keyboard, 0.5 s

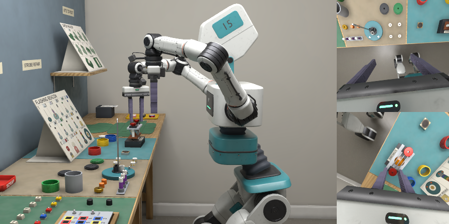R -162 355 2027, 0 100 0, -93 0 -36, 41. L -58 234 1604, 0 100 0, -5 0 100, 128. Base. Camera 476, 0 15 99, 100 0 0

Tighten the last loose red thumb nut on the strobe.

R> q64
